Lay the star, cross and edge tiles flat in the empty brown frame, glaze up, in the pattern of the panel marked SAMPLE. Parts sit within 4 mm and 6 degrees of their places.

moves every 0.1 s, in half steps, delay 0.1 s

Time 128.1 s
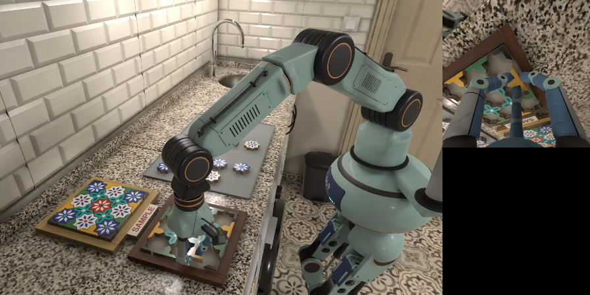C530 R486634368501600501402501478017t500485646i514508646m485509646e552534409

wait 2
R500502500
R497504499500502500500
R497506499
R500510500500502500500
R500512500
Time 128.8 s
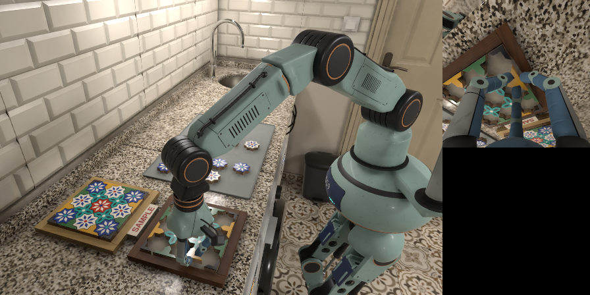C530 R486635367501600500402501479017t500485646i514508646m485509646e551534409

R500512500
R500510500
R500510500
R500508500
hold
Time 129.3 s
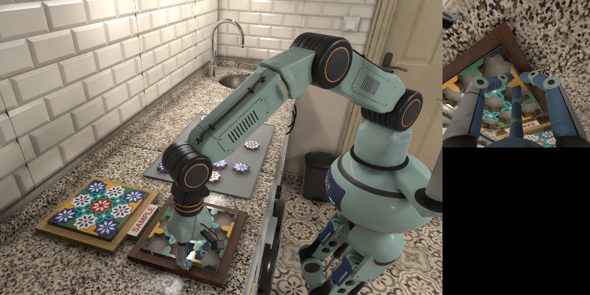C530 R486638367501600500402501480017t500485646i514508646m485509646e551536409

hold
R500500500
hold
Rt500503499i498499499m504497498
R499500498t500499500i499500500m501500500
Rt500498500i502501500m498501500
R500500496t500496500i504502500m496502500
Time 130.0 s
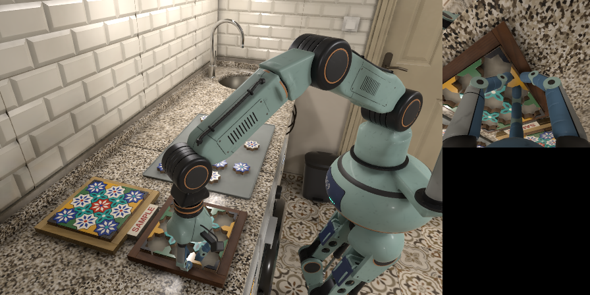C530 R486638367501600500402501480018t500483646i514508646m485510647e551536408

hold
R500500496i502501500m498501500
Rt500498500i501501500m499500500
R499500498i501501501
hold
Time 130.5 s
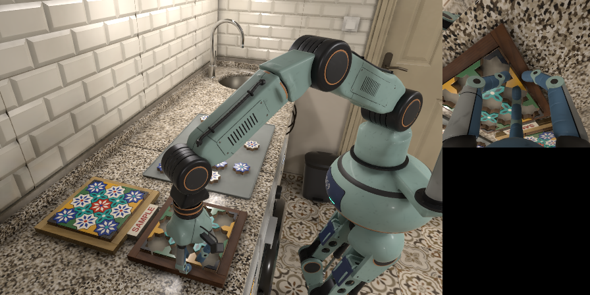C530 R486638366501600500402501480027t500479646i518510646m481511647e551537408

Rt500499500
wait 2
R500484500t500488500i511506500m489506500
R500470504t500483500i515509500m485508500
R510474524
R518486550500502500500
R527490577500504500500
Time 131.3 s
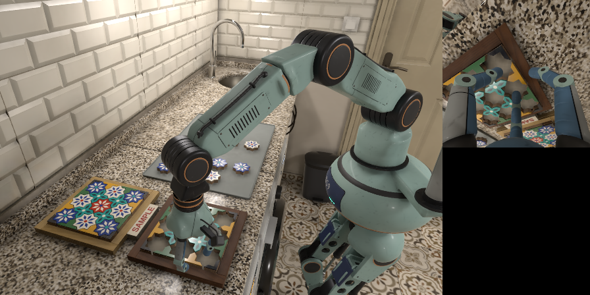C530 R486634368501600500402501480056t500463646i531518647m469518647e552533410

R532490595
R536490602500502500500
R537494603502504499500
R538496605
R537496603502502499500
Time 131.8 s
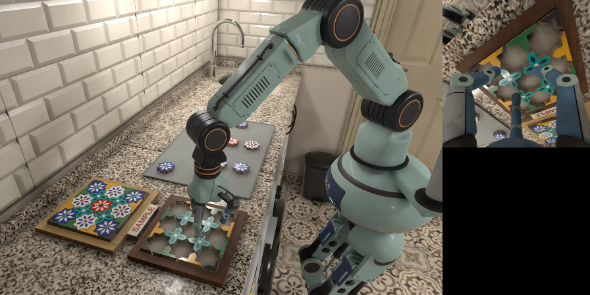C530 R495632393500600500402500483062t500461646i534519647m467519647e557517423

R537496603500502500500
R537498603500504500500
R537500606502504499500
R536502602
R537504603502502499500
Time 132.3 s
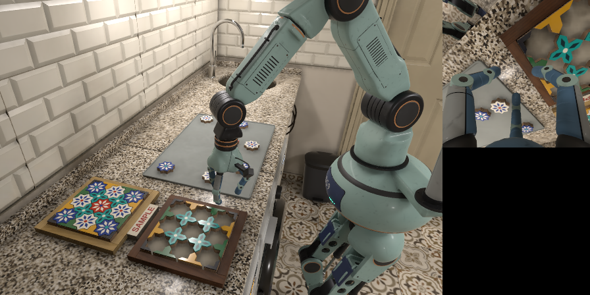C530 R506631421500600500401500485062t500461646i534519647m466519647e564506437

R537504606502504499500
R538506605
R537506603500504500500
R533510596
R530510582502502499500
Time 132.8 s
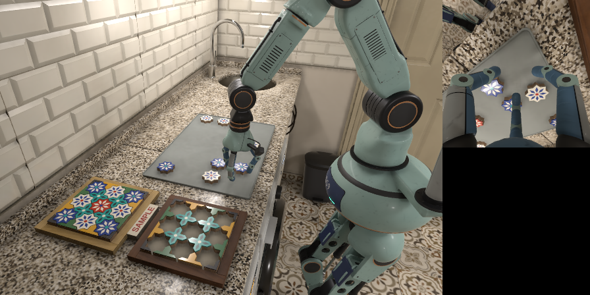C530 R517633449500600500401500488062t500461646i534519647m466519647e569501450

R523508563
R515506542502502499500
R509508523
R502508508
R500506500
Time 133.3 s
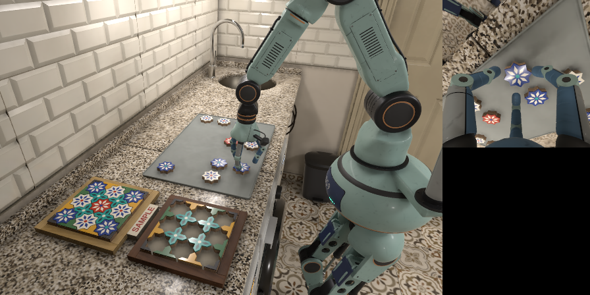C530 R522635464500600500401500490062t500461646i534519647m466519647e570500457

R499502498
hold
hold
hold
R500508500
R502518499500502500500
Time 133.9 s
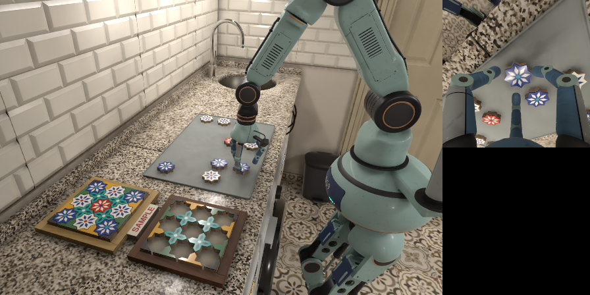C530 R522635464500600501401500490062t500461646i534519647m466519647e570501457

R502524499
R500522500
hold
R500504500
hold
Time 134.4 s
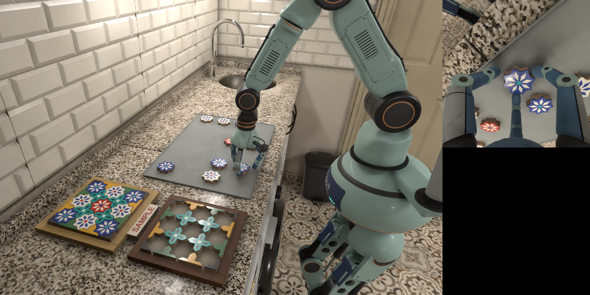C530 R523640464501600501400501490062t500461646i534519647m466519647e566503457

R500500500
Rt500505500i495497500m505497500
Rt500511500i489494500m511494500
Rt500511500i489494500
Rt500511500i493496500
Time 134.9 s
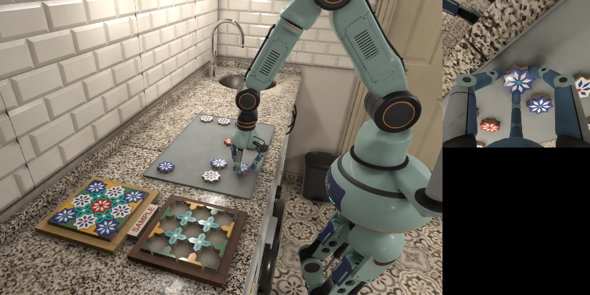C530 R523640464500600501400500490050t500468647i529517647m471516647e566503457

Rt500502499i496497498m504497498
Rt500504497i491494496m509494496
Rt500507496i488492494m513492494
R500498500i488494495m512494495
R500480500i489495496m511495496
R498462497
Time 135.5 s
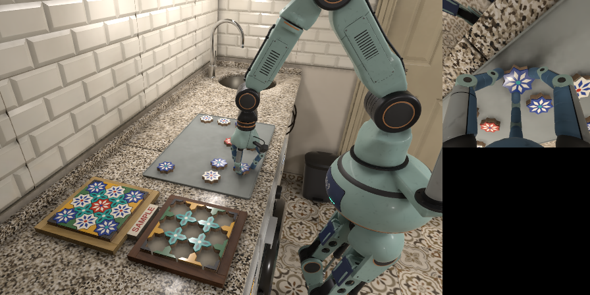C530 R523640464500600501400500490048t500468646i528515646m472515646e566503457

R494460478500496500500
R488466452500490500500
R481474425500486500500
R478478406500484500500
R474484397500482500500
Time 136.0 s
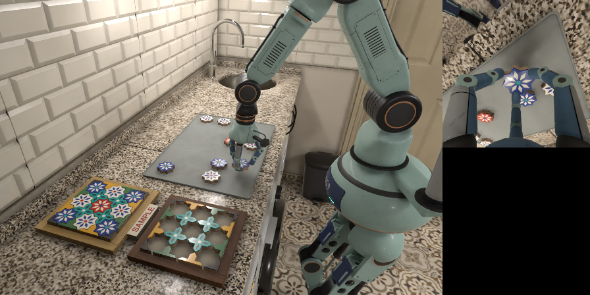C530 R520631455500600501401500484048t500468646i528516646m472516646e572499453

R474492397500484500500
R475498399497484499500
R474500397497482499500
R474504397498482501500
R475508399498484501500
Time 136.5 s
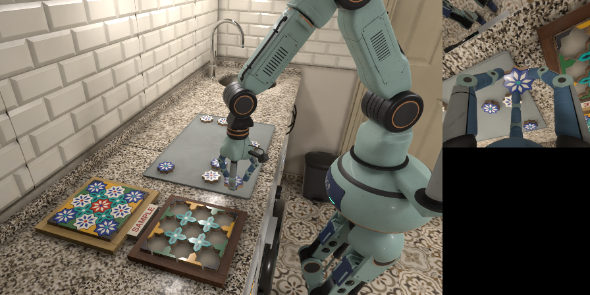C530 R513629427501600501405501469048t500468646i528516646m472516646e569502440

R478512406500484500500
R479516417500484500500
R484514437498486501500
R489510458498490501500
R495508480498494501500
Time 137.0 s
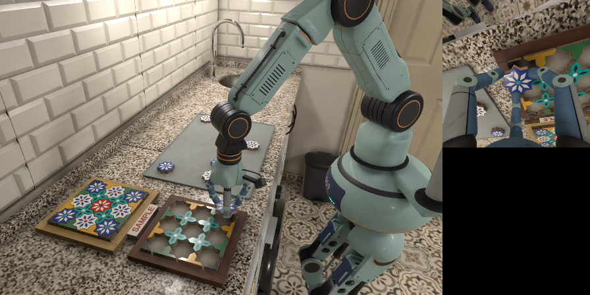C530 R507632404500600501411501455048t500468646i528516646m472516646e563509428

R498510492
hold
hold
hold
hold
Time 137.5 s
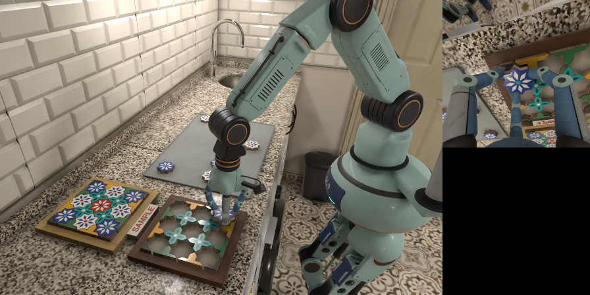C530 R506634401500600501412500453048t500468646i528516646m472516646e562511427

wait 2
R501502502
R501504502
R500506500
R500506500
R502506499
R502504499
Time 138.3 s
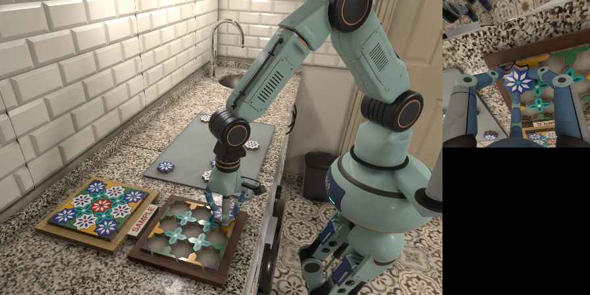C530 R506635401500600501412500453048t500468646i528516646m472516646e562511427

R500502500
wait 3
Rt500504499i495497498m505497498
R499500498t500501500i499500500m501500500
Rt500498500i502501500m498501500
Rt500497500i502501500m498501500
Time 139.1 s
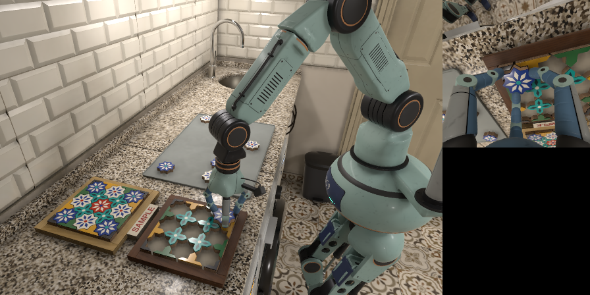C530 R506636401500600501412500453050t500467646i529516647m471516647e561511426

hold
Rt500499500i501501500m499501500
Ri501501500m499501500
hold
Rt500499500
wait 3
R500494500t500497500i503502500m497502500
R500488504
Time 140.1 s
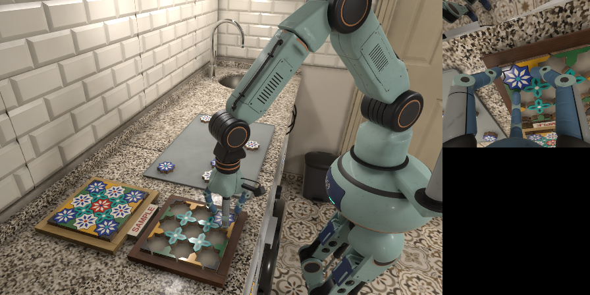C530 R506636401500600501412500453056t500464646i531518647m469518647e561511426

R507488524500498500500
R513490546500494500500
R518490570500492500500
R522492589500494500500
R525492599500492500500
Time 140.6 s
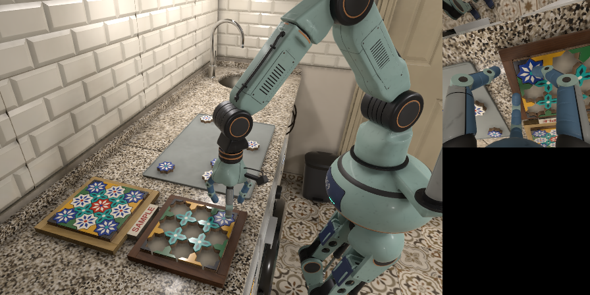C530 R508633410500600500414500449062t500461646i534520647m466520647e564507432

R527492600502492499500
R525494599502492499500
R524496597502492499500
R525498599502492499500
R526498596500492500500
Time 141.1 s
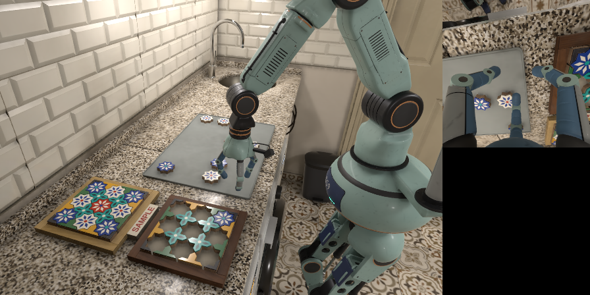C530 R516631437500600500418500443062t500461646i534520647m466520647e569501445

R527500598500492500500
R525500599502492499500
R525502599502492499500
R527502598502492499500
R526502596502492499500
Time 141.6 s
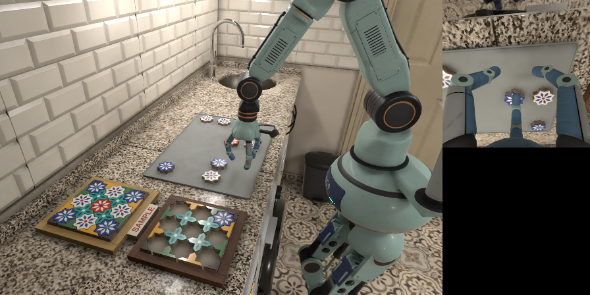C530 R523631464500600500422500437062t500461646i534520647m466520647e573498457

R524504597502492499500
R525508599502492499500
R524508597502492499500
R523510591502492499500
R521510578500494500500
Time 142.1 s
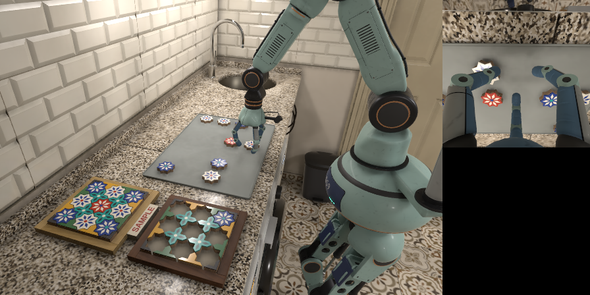C530 R530632490500600500427500431062t500461646i534520647m466520647e575499469

R517508560501494502500
R513506541503494501500
R505508520
R501508506
hold
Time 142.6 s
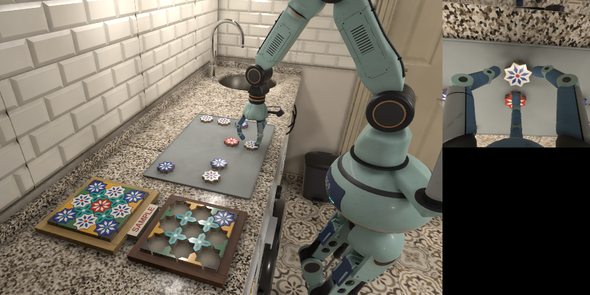C530 R534635504500600500431500428062t500461646i534520647m466520647e575501476

R500502500
hold
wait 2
R500508500
R502518499
R502524499
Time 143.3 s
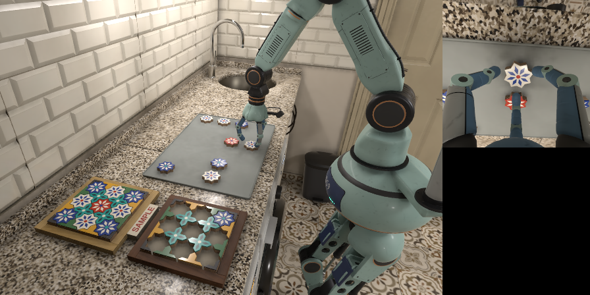C530 R534636504500600501431500428062t500461646i534520647m466520647e574501476

R500522500
hold
R500504500
hold
hold
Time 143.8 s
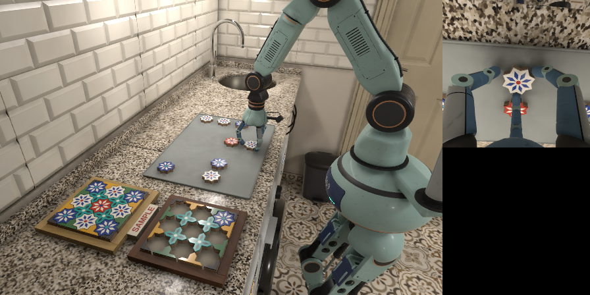C530 R535640504500600501431500428062t500461646i534520647m466520647e572503478

Rt500505500i495497500m505497500
Rt500511500i490494500m510494500
Rt500512500i490494500m510494500
Rt500511500i490494500m510494500
Rt500501499i496498498m504498498
Rt500504497i492495496m508495496
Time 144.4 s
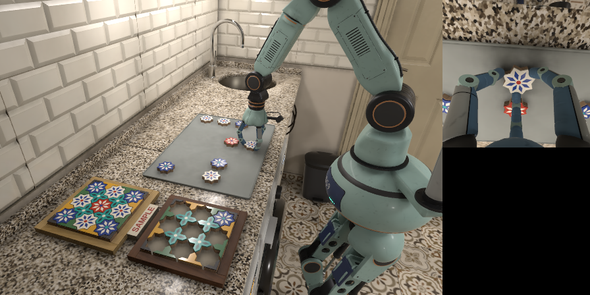C530 R535640504500600501431500428049t500469648i528517648m472517648e572503478

R500498500t500507496i489493494m512493494
R500480500i489494496m511494496
R499464498
R492462479500502500500t500508498
R481468456500506500500
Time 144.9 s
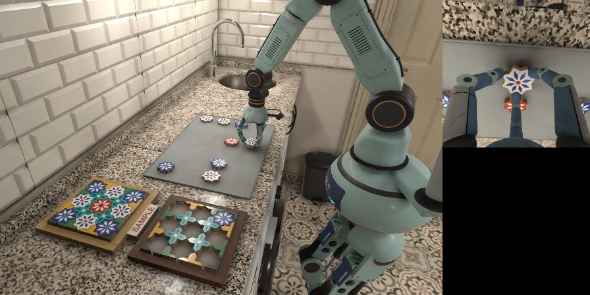C530 R534636504500600501431500428048t500468646i528515646m472516646e574501476

R468474430500508500500
R461480414500508500500
R460486408499508498500
R460492408497508499500
R458494404498508501500
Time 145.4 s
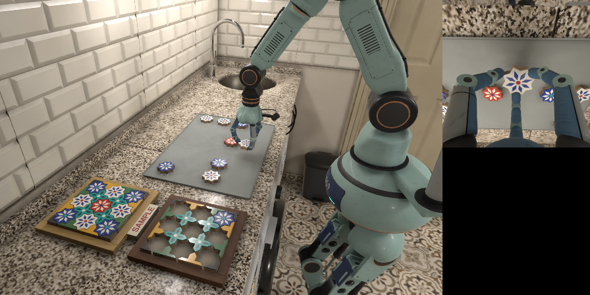C530 R526630485500600501426501432048t500468646i528515646m472516646e575498466

R459496406500508500500
R460498408500508500500
R460498408498508501500
R460498408498508501500
R459500406498508501500
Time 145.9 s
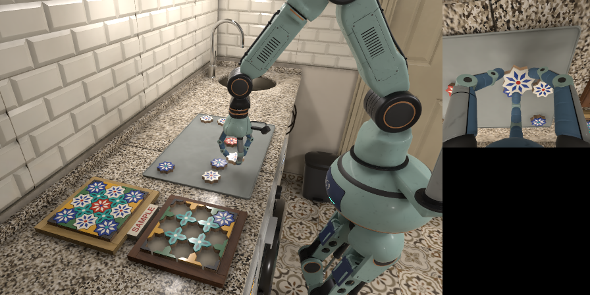C530 R515629460501600501421501438048t500468646i528515646m472516646e570500454

R459502406498508501500
R459502406498508501500
R462504408498508501500
R460504405498508501500
R460506408498508501500
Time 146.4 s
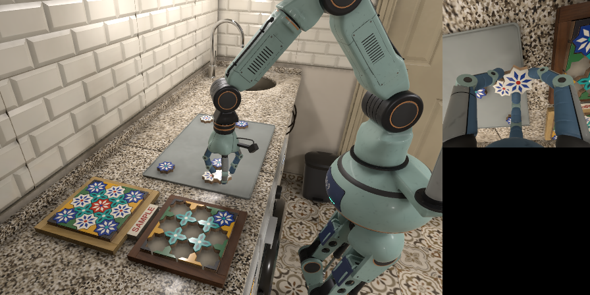C530 R504629435500600501417501445048t500468646i528516646m472516646e564505443

R460508408498508501500
R463510413500510500500
R467510424500510500500
R475510442498506501500
R482510462498504501500
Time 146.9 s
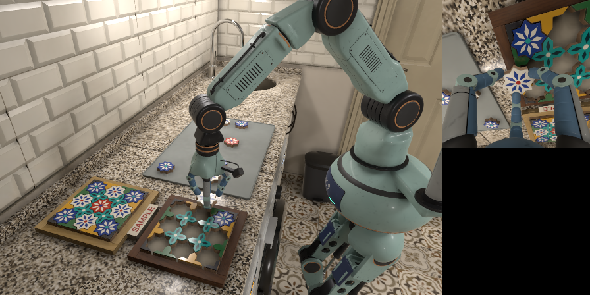C530 R493631411501600501412501452048t500468646i528516646m472516646e556514432

R491510480
R497508495
R500504500
hold
hold
